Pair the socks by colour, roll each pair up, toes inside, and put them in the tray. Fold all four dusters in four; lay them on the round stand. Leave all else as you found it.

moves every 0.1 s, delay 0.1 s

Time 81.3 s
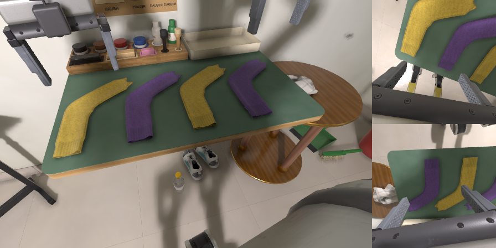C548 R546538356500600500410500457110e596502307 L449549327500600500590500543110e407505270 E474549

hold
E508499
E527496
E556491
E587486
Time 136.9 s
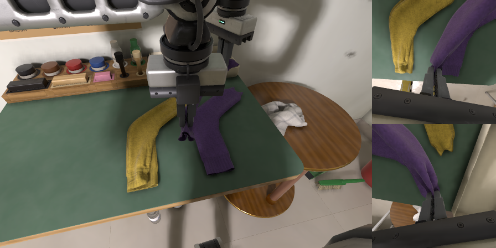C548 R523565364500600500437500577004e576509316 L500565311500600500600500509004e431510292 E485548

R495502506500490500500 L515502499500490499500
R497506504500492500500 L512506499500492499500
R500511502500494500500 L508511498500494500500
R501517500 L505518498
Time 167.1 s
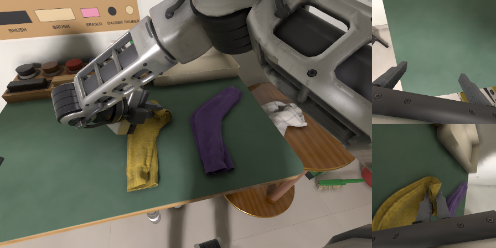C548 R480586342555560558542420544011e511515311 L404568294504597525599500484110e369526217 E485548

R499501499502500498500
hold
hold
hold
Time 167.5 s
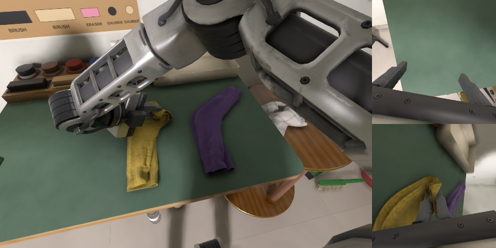C548 R479586342556558559540419542011e510516310 L404568294504597525599500484110e369526217 E485548

R499495499499500500513
R496490496
R491487490
R487486486499499501500
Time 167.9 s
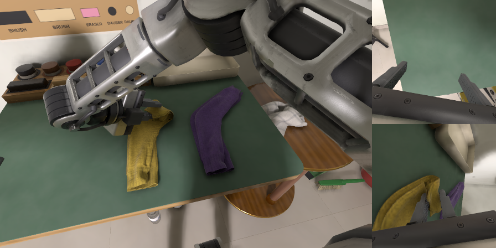C548 R478584341556559559540419543024e510515310 L404568294504597525599500484110e369526216 E485548

R490488489497499504500
R496490495493500506500
R500492500491501508500
R500494501491500509500
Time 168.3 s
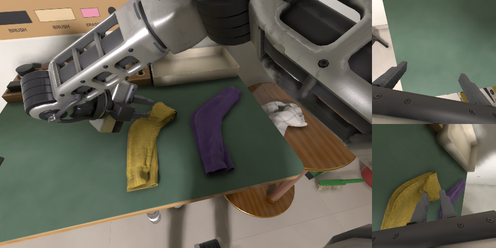C548 R475579337551566555545425549024e511511309 L404568294504597525599500484110e369526216 E485548

R501495501491500508500
R501495501491500508500
R501496501491500508500
R501497501491500509500
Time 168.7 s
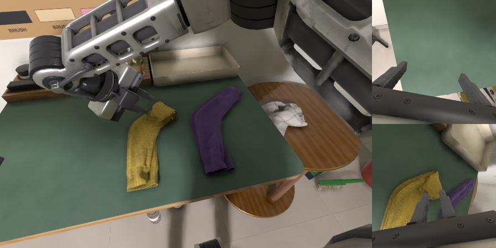C548 R475576337542579545554439558024e519508313 L404568294504597525599500484110e369526216 E485548

R501498501491500508500
R501498501491500508500
R501500501491500508500
R502501501491500509500
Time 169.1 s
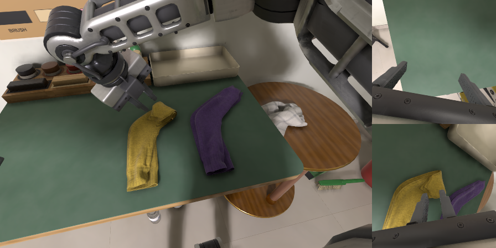C548 R476575338531589533561455565024e527508316 L404568294504597525599500484110e369526216 E485548

R501501501491500509500
R501501502491500508500
R501501502491500508500
R502501502491500508500
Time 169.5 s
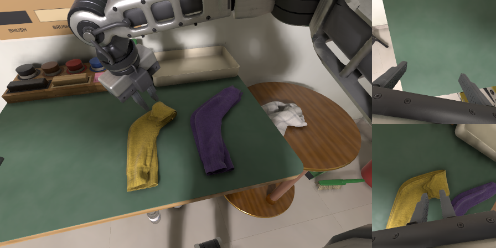C548 R476576338517597519566474571024e537510320 L404568294504597525599500484110e369526216 E485548

R502501502491500508500
R502501502491500508500
R502501502491500509500
R503501502491500509500
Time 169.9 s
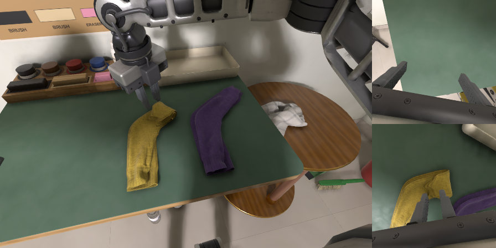C548 R477576339507600507568490573024e543513321 L404568294504597525599500484110e369526216 E485548

R502501503491500508500
R502501503490500508500
R503501503491500508500
R503501503491500508500
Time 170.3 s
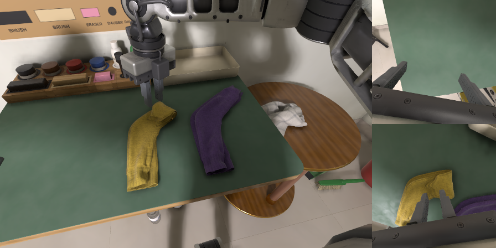C548 R478577340494600493568509573024e550517322 L404568294504597525599500484110e369526216 E485548

R503501503491500509500
R503502504491500509500
R504502504491500508500
R504501504491500508500
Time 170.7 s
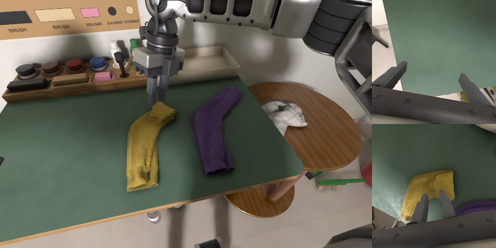C548 R479577342481596480565528570024e555522323 L404568294504597525599500484110e369526216 E485548

R504501504491500508500
R503502504492500507500
R502502503494500506500
R502501502496500504500
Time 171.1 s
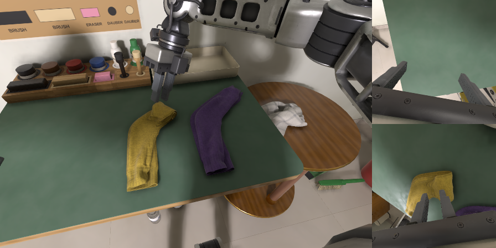C548 R481578344470590468561544566024e558527323 L404568294504597525599500484110e369526216 E485548

R502500501498500502500
hold
hold
hold
R499501499501500499540
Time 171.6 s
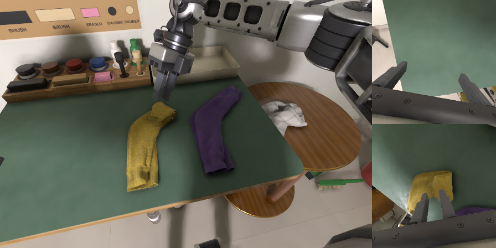C548 R482578344468588466560547565024e560529323 L404568294504597525599500484110e369526217 E485548

R499501498502500497540
R499501497504500496540
R500501497506500495527
R500502497507500494500
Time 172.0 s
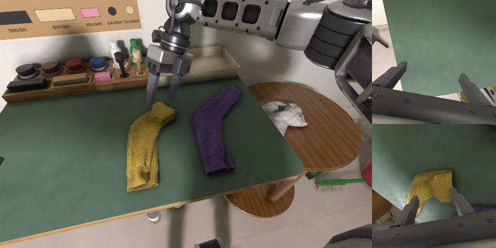C548 R481578343471590468562543566066e559528323 L404568294504597525599500484110e369526216 E485548

R500503496507500494500
R500504496506500494500
R500504498506500494500e494490500
R500506498507500493500
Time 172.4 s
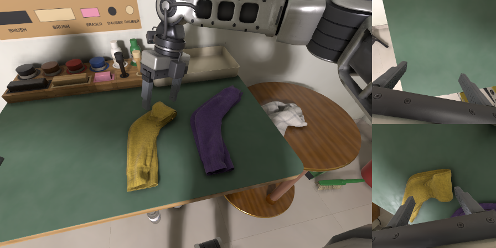C548 R481580341480596479565529570084e557524323 L404568294504597525599500484110e369526217 E485548

R500506498507500493500
R500508499507500494500
R500511500507500495500
R500515499505500495500
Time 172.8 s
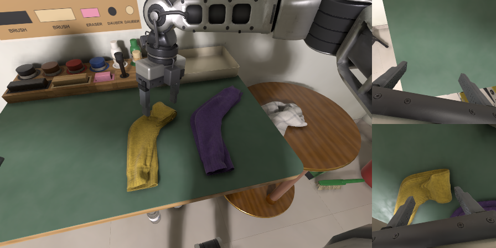C548 R481583341489599488567516572084e555522323 L404568294504597525599500484110e369526217 E485548

R500518499504500496500
R500517500503500497500
R500512500502500498500
R499506500
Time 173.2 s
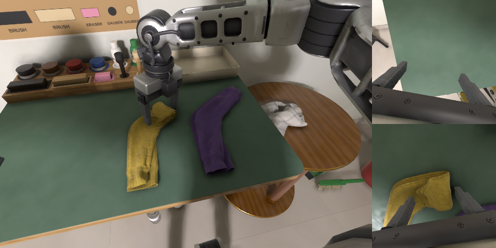C548 R481590341495600495568507573084e552523323 L404568294504597525599500484110e369526216 E485548

R500502500
hold
hold
R500500501500500500497
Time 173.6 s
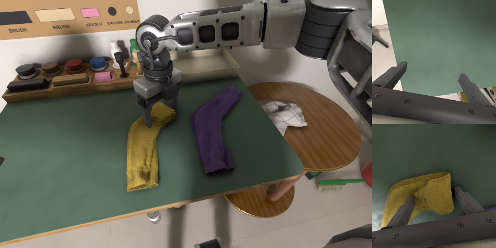C548 R481591341496600495568506573084e552524323 L404568294504597525599500484110e369526216 E485548

R501500501500500500496
R501500501500500500497
R501500501
R501500501500500500497
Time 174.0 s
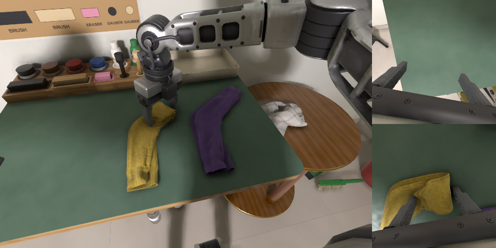C548 R481591341496600495568506573078e552524323 L404568294504597525599500484110e369526216 E485548

R501500501
R501500501500500500497
R501500501
R501500501500500501497
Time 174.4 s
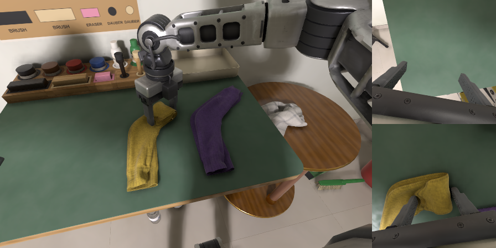C548 R482591341496600495568506573072e552524323 L404568294504597525599500484110e369526216 E485548

R501500502
R501500501499500500497
R501500501
R501500501500500500497
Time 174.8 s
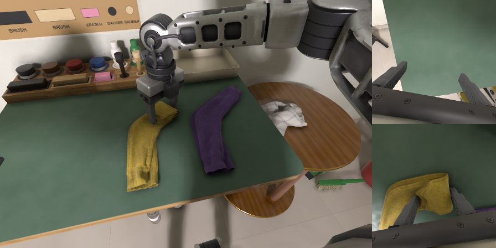C548 R482591342495600494568507573066e553524323 L404568294504597525599500484110e369526216 E485548

R501500501
R501500501500500500497
R501500501
R501500501500501500497
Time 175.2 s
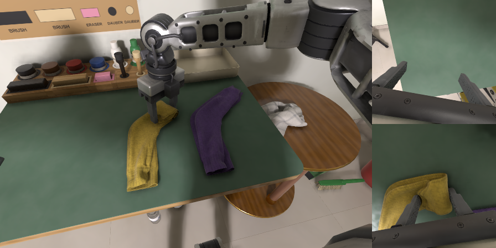C548 R483591342495600494568507573060e553524323 L404568294504597525599500484110e369526216 E485548

R501500501
R501500501
R501500502
R501500502
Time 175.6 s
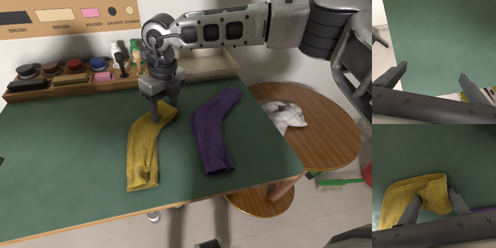C548 R483591343495600495569507572057e553524323 L404568294504597525599500484110e369526217 E485548

R501500501
hold
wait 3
R500500500499499501497
R500500500499499501496
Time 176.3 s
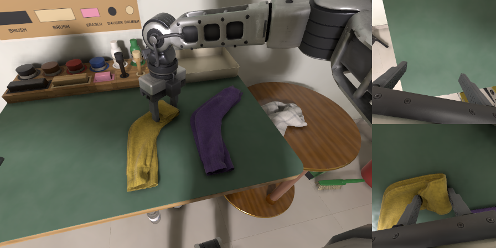C548 R483591343495600494569508572057e554524323 L404568294504597525599500484110e369526217 E485548

R500500500499500501497
hold
R501500501500500501497
R501500501499500501500
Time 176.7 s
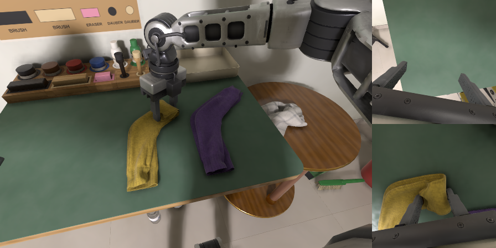C548 R483591343494600493568509573048e554524323 L404568294504597525599500484110e369526216 E485548

R501500500499500501497
hold
R500499500499500500497
R501499501
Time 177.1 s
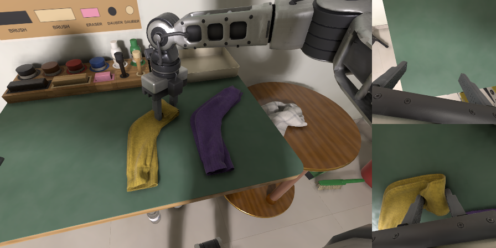C548 R484591343492599492568511572045e555525323 L404568294504597525599500484110e369526216 E485548

R501500501499499501497
R501500501
R501500501500500501497
R501500501
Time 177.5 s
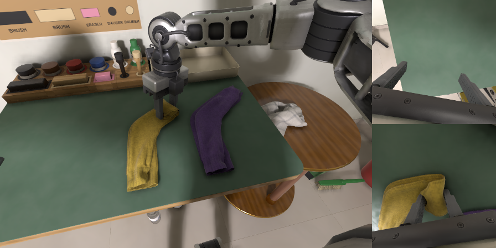C548 R484591344492599491567513573039e555525323 L404568294504597525599500484110e369526216 E485548

R501500501499500501497
R502500502
R502500502
R502500502
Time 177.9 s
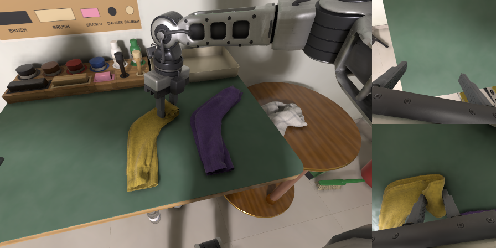C548 R485591344490599490567514573033e556525323 L404568294504597525599500484110e369526216 E485548

hold
hold
hold
R500500500499500501497
R500500500498500501508
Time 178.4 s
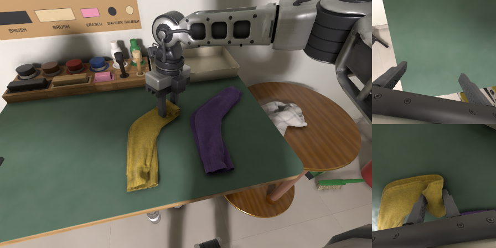C548 R485591345490599490567514573033e557525323 L404568294504597525599500484110e369526216 E485548

R500500501499501501497
R500500501499500501500
R500499500499500501497
R500499500499500501500
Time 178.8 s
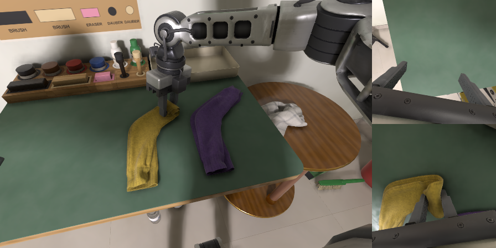C548 R485591345489599488567517572025e557526323 L404568294504597525599500484110e369526216 E485548

R500500500499500501497
R501500501
R501500501499500501497
hold
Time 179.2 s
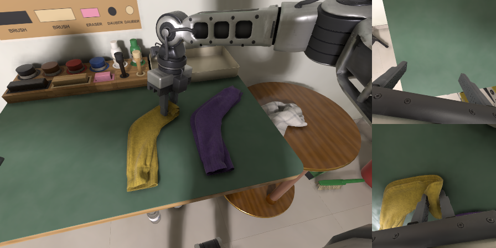C548 R486591345487598487567518572019e558527323 L404568294504597525599500484110e369526216 E485548

R500500500499500501497
R500500500499500501500
R500500501499500501497
R500500501499501501500
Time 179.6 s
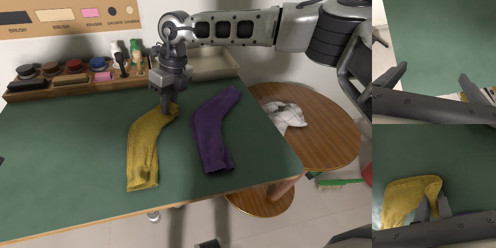C548 R486591345486598485567520572016e558527323 L404568294504597525599500484110e369526216 E485548

R501500500499501501497
R501500500499500501500
R500500500499500501497
R500500500499500501500
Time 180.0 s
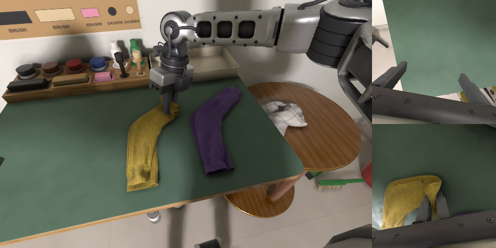C548 R486590346484597484567523571011e559527323 L404568294504597525599500484110e369526216 E485548

R501500500499500501500
hold
R500500501499500500500
R500500500499500500496
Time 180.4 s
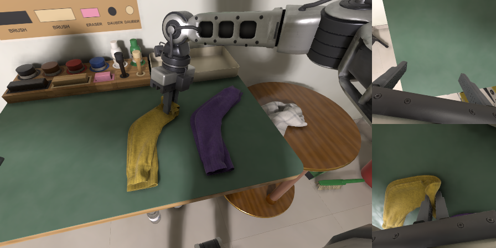C548 R486590346483597483567524570008e559528323 L404568294504597525599500484110e369526216 E485548

R500500500
hold
hold
R499499500502500499500
